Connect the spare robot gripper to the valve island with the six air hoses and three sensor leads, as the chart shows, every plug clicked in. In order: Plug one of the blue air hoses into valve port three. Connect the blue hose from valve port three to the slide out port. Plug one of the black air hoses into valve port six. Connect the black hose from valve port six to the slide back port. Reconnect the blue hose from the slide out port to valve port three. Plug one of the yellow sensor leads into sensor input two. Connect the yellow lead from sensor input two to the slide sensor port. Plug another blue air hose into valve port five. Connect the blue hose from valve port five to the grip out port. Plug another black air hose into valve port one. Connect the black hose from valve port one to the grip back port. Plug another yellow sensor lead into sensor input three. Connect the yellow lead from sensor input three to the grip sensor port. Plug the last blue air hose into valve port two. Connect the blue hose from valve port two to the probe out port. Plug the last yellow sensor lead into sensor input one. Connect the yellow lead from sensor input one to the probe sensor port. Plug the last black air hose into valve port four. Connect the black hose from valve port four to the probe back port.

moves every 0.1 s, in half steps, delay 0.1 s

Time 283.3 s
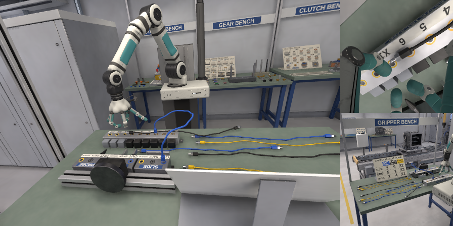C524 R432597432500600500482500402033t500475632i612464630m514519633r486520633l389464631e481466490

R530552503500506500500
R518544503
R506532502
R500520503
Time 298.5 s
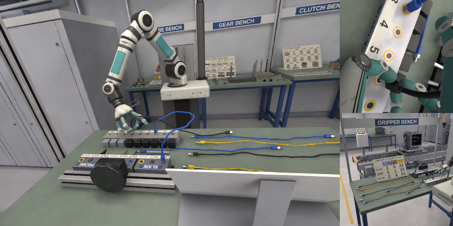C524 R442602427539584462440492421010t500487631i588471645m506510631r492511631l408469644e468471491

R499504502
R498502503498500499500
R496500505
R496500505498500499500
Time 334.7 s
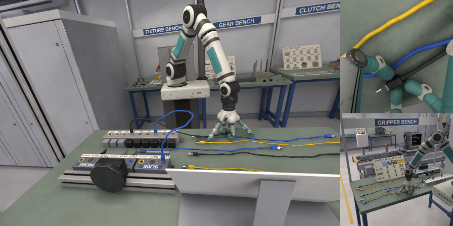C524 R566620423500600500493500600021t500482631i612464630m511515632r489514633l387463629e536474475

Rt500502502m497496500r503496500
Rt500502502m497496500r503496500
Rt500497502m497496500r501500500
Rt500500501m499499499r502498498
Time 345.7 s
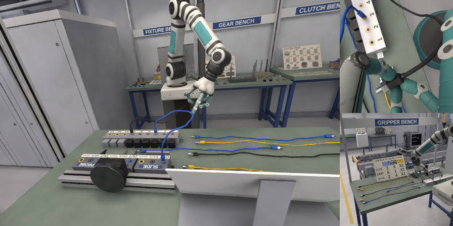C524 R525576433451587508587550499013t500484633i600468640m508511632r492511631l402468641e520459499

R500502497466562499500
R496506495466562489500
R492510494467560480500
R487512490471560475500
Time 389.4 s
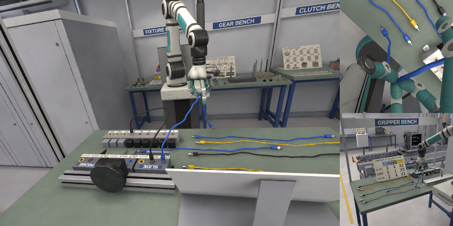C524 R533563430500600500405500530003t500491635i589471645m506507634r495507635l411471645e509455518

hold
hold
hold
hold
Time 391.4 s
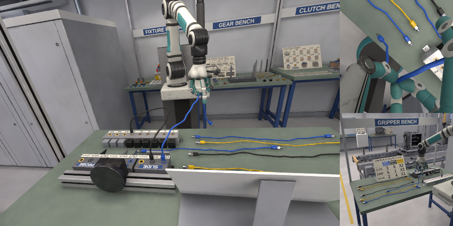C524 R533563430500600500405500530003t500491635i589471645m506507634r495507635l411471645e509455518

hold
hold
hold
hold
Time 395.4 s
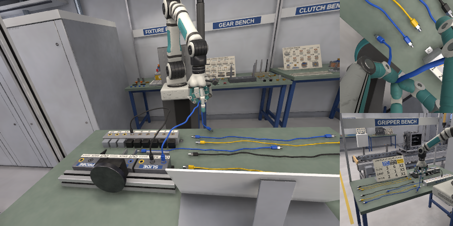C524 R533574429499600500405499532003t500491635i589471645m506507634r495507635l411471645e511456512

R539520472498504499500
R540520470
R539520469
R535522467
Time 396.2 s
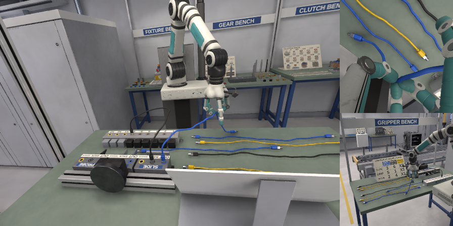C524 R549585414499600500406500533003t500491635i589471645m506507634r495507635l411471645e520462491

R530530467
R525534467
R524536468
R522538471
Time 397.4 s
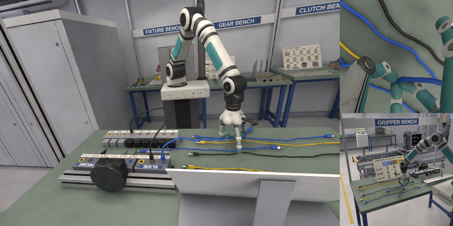C524 R561610399499600500406500534003t500491635i589471645m506507634r495507635l411471645e532478468

Rm491489490
hold
R499498502
Ri501500500
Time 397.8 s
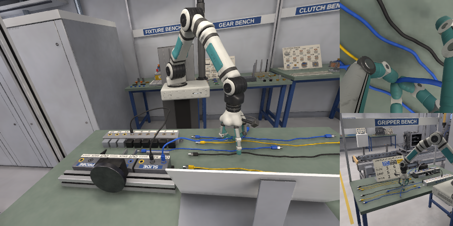C524 R561610399499600500406500534003t500491635i589471645m506507634r495507635l411471645e532478468

Rt500508491i506498497m495495493r504494491l494498497
Rt500495496i515495491m502505497r497504496l485495492
Rt500486498i518494489m507512499r492511497l481494488
Rt500485500i516495489m508513501r491513500l484495489
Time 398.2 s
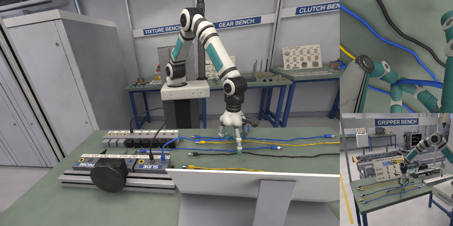C524 R561610399499600500406500534013t500485631i602467638m508512631r492511631l398467638e532478468

Ri511497492l490497492
Ri505498495m503504501r497504501l494498495
Rt500499500m501501500
R500496503i502499498
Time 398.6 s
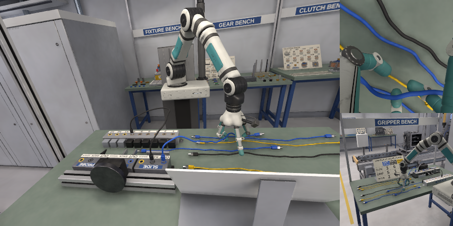C524 R561610399499600500406500534034t500475632i610464632m514520633r486520633l387464629e532478468

R507490508t500501500i502499498
R517484518500502500500i504499496
R533478533500506500500i501500498
R551476546500508500500i501500499
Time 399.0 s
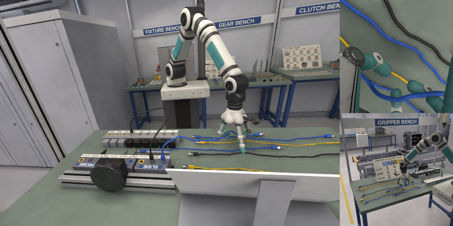C524 R565607402499600500407499536033t500476632i612464630m514520632r486520633l387463629e533476471

R568478559500510500500
R580484570500512500500
R588490576500514500500
R588494576501512498500
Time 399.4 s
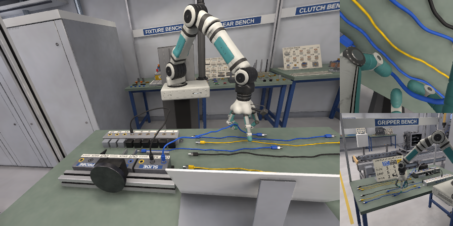C524 R582604416499600499410499544034t500476632i613463629m516521633r486520633l387463629e539473479

R580496570501510498500
R568496559501510498500m499499500
R549496542501508498500
R529498527
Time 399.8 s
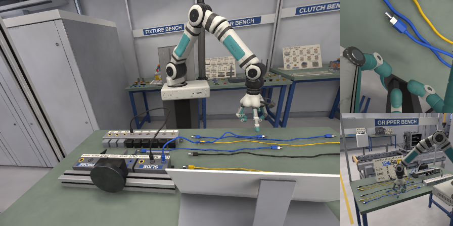C524 R598603429499600500414500551033t500476632i613463629m514520633r486520633l387463629e545473484

R512498514500502500500
hold
hold
hold
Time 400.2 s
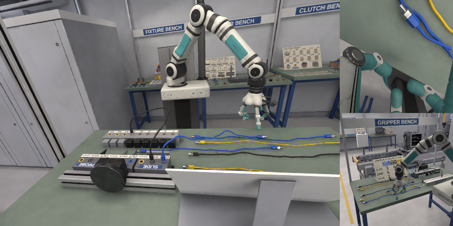C524 R599604430499600500414499551033t500476632i613463629m514520633r486520633l387463629e546473484

hold
hold
hold
hold
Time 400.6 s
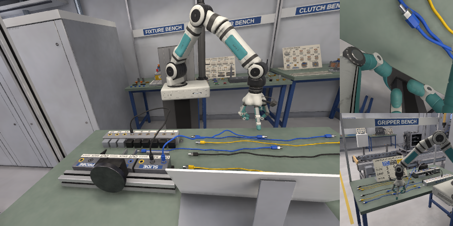C524 R599604430499600500414499551033t500476632i613463629m514520633r486520633l387463629e546473484

hold
hold
R498498499500490500500
R498498493500478500500
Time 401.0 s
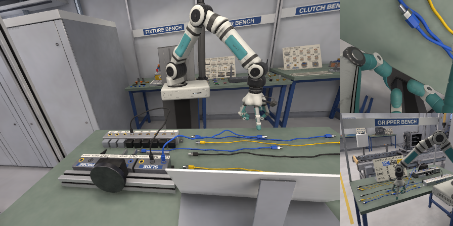C524 R599604429499600500411499547033t500476632i613463629m514520633r486520633l387463629e546473484

R498498486498462499500
R497498480498446499500
R497498475500432500500
R496498472500426500500
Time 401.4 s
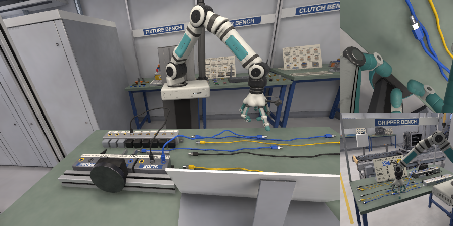C524 R599604425499600499401500513033t500476632i613463629m514520633r486520633l387463629e546474482

R496498469500424500500
R495498471500422500500
R496498472500422500500
R496498472500422500500
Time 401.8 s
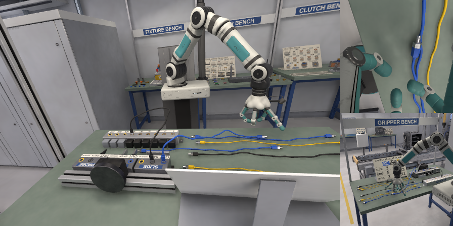C524 R598604417500600500413500450033t500476632i613463629m514520633r486520633l387463629e546477479

R497498470500422500500
R497498470500424500500
R498496473500430500500
R497498478500438500500
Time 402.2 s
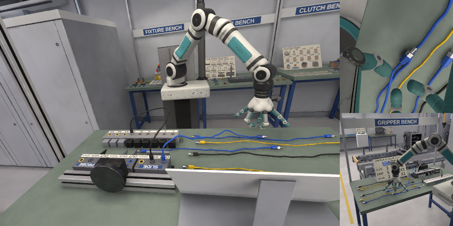C524 R598603412500600500447500415033t500476632i613463629m514520633r486520633l387463629e546479475

R496498485498454499500
R497498490498470499500
R498496496500486500500
hold
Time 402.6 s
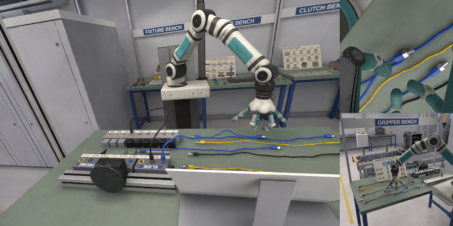C524 R597604409500600500470500405033t500476632i613463629m514520633r486520633l387463629e546480474

hold
hold
R498498503
hold
R498498503
R498496503
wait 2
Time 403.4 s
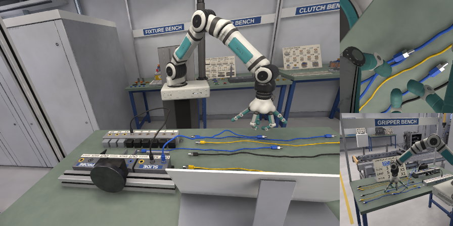C524 R597603409500600500469500405033t500476632i613463629m514520633r486520633l387463629e546480474

hold
R503518502500502500500
R508540503500506500500
R510554503500508500500
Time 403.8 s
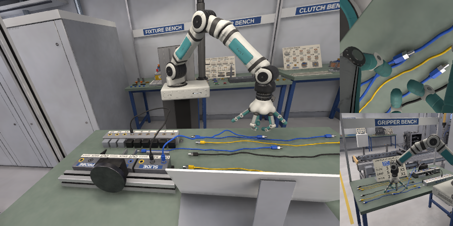C524 R598608409500600500468500405033t500476632i613463629m514520633r486520633l387463629e548482472

R510554503498508499500
R506544502
R500530503
R499518502
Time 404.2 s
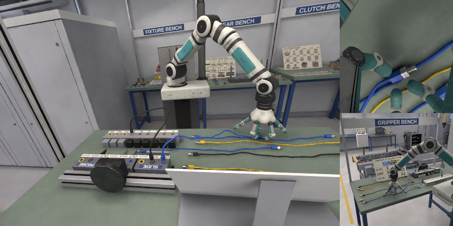C524 R600618409500600500464500407033t500476632i613463629m514520633r486520633l387463629e551487469

R496514502
hold
R499502502
Rt500501500m499498500r500500501
Rt500504500m497496500r502497501
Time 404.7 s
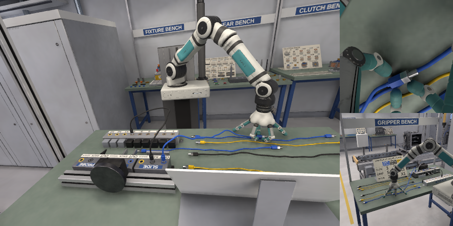C524 R600619409500600499464499407032t500476632i613463629m514519633r486519631l387463629e552488468

Rt500504500m497496500
Rt500504501m497496500r503498502
Rt500504501m497496500r503498502
Rt500504500m497496500r502498501
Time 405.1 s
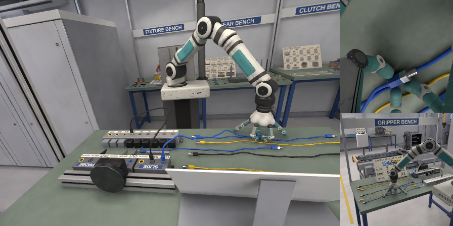C524 R600619409500600499464499407021t500481633i613463629m511515633r489515631l387463629e552488468

Rt500505499m497496499r503497501
Rt500501499m496495499r500501501
hold
Rt500502499m498498498r502500500
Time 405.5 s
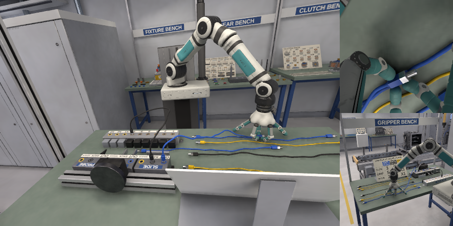C524 R600619409500600499464499407018t500483633i613463629m510511634r488514632l387463629e552488469

Rt500506497i496501504m497497496r504497498l503501502
Rt500509494i494502505m495495494r505495496l506502505
Ri494502505r505494496l506502505
Ri494502505l506502505
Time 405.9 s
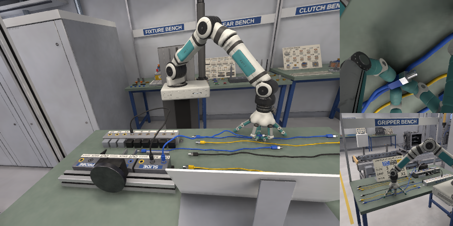C524 R600620409500600499464499407015t500486631i607465634m509512632r490513631l392465633e552489469

Ri494502505l506502505
Ri494502505l506502505
Ri494502504l506502504
Ri494502504l506502504
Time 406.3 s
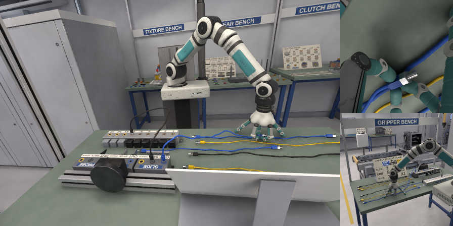C524 R600619409500600500464500407014t500486631i604467637m508512632r490513631l396466637e552488468

Rl506502504
Ri494502504l506502504
hold
R498496503
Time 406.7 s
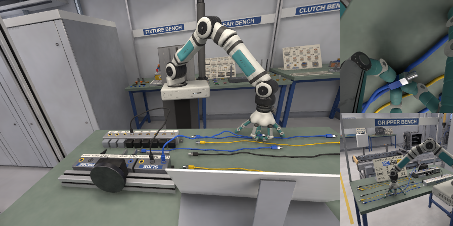C524 R600619409500600500464500407014t500486631i602467638m508512632r490513631l397467637e552489468

R498492503
R498482503i493502504l507502504
R499474502l507502504
R499468502i495501503l507502504
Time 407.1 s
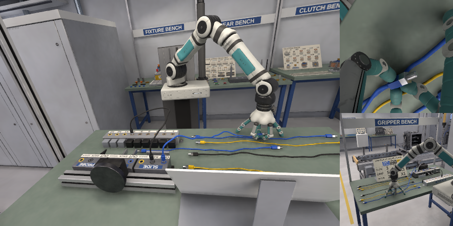C524 R600616409500600500464500407014t500486631i596469642m507511632r490513631l404469642e551487470

R498468503i495502503l506502503
R499474502
R499482502
hold
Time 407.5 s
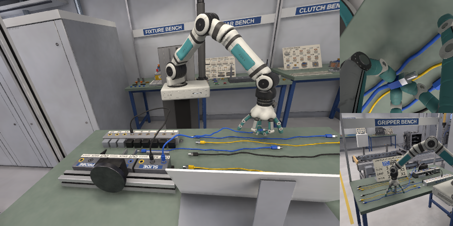C524 R600611409500600499464500407014t500486631i591471645m507511632r490513631l410471645e550484471

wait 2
R499496502
R496496502500496500500
R494494505500488500500
R487490510500476500500
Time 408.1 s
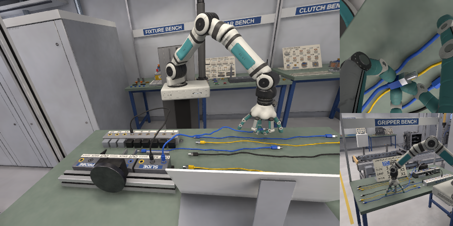C524 R600611409500600500467500406014t500486631i591471645m507511632r490513631l410471645e549484472

R480484517500460500500
R473480522500448500500
R471476525500440500500
R468478526500434500500
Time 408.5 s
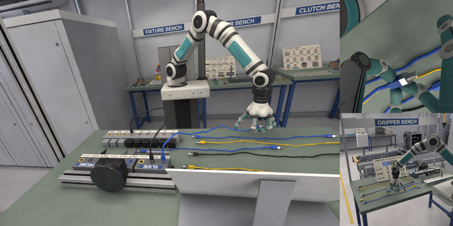C524 R595608413500600500498500400014t500486631i591471645m507511632r490513631l410471645e546479475

R466482525500432500500
R462486524502432501500
R459490524502432501500
R456494525500432500500
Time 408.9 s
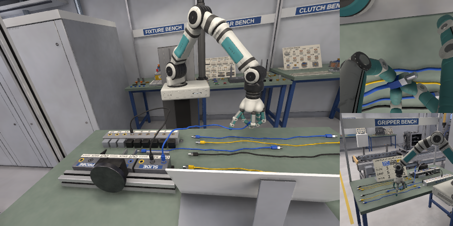C524 R588605418500600500547500412014t500486631i591471645m507511631r490513631l410471645e541473479

R455496523500432500500
R454496521500432500500
R454498521500432500500
R453500522500432500500
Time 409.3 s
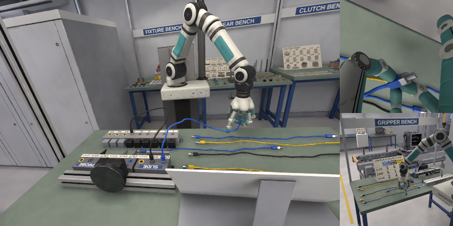C524 R577604423501600500587499451014t500486631i591471645m507511631r490513631l410471645e536469482

R449502521500432503500
R445506516499432502500
R440512513500432500500
R436518512500432500500
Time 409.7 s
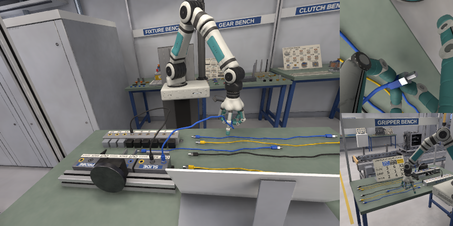C524 R568606426500600500600500494013t500486631i591471645m507511631r490513631l410471645e531467484

R434520511500432500500
R437522510500436500500
R444522508499446502500
R455524506499458502500
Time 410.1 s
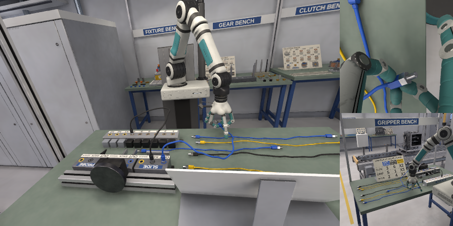C524 R554611428500600501591499541013t500486631i591471645m507511631r490513631l410471645e527467483

R469526504500472500500
R479526504500486500500
R486524505499494502500
R489518504499496502500
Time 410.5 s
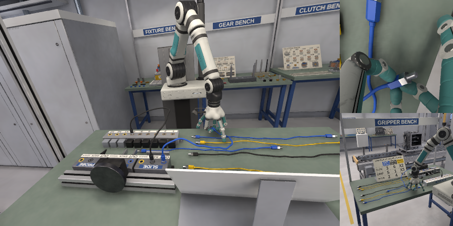C524 R548616429500600501583500556013t500486631i591471645m507511631r490513631l410471645e526468479

R493514502
R496514502503500500500t500506496i501499499m498496497r503496498l501499501
Rt500500498i508497495m501500499r500500499l493496496
Rt500493500i516494489m505506501r497505501l485494490
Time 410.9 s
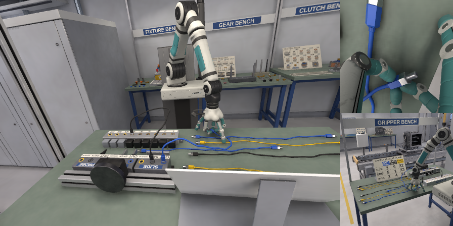C524 R547618429500600498582501558014t500486632i592471644m507511631r490513631l407471643e527468479

Rt500491501i513495491m507508501r496507501l485494489
Rt500491502i509497494m506508502r496506502l485495488
Rt500496501i509497492m503504501l490496491
Ri506498494
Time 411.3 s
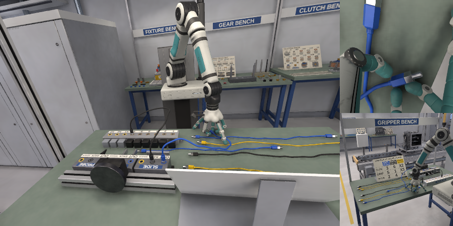C524 R547619429500600500582500558032t500476633i608465634m514519633r486519632l388464630e527469478

Rl501500500
Ri504499496l501501501
Ri504499496l499500499
Rl498500498
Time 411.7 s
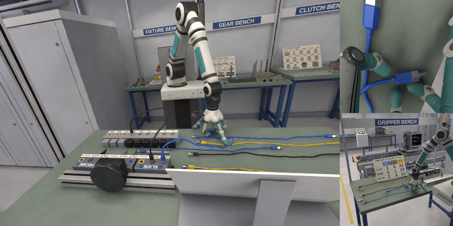C524 R547619429500600500582500558033t500476633i610465632m514520633r486520633l389464631e527469478

hold
Ri504498496l497499497
hold
hold
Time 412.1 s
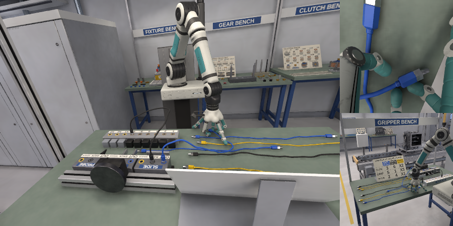C524 R547619429500600500582500558033t500476633i610464632m514520633r486520633l389464631e527469478

hold
hold
hold
R505496506
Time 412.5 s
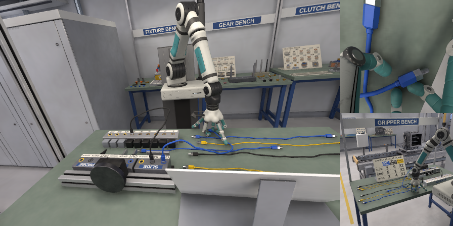C524 R547619429500600500582500558033t500476633i612463630m514520633r486520633l388464630e527469478

R510492510
hold
hold
R498500503
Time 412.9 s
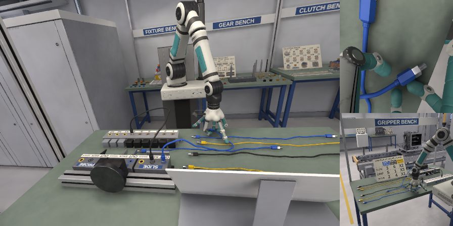C524 R549618430500600500582500558033t500476633i612463630m514520633r486520633l388464630e527469479

hold
hold
hold
R499498502
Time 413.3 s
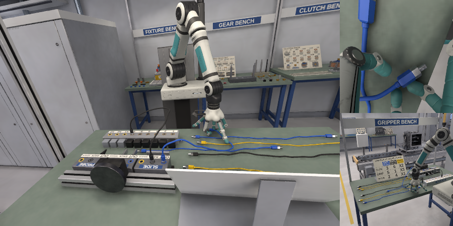C524 R549619430500600500582500558033t500476633i612463630m514520633r486520633l388464630e527469479

hold
R500498503
R507496508
R512496511
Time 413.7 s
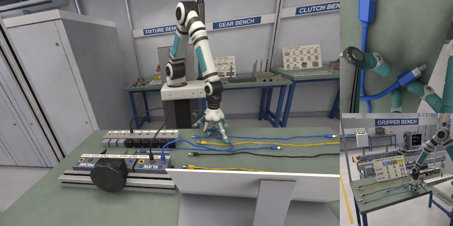C524 R549619430500600500582500558033t500476633i612463630m514520633r486520633l388464630e528469479

hold
hold
hold
hold
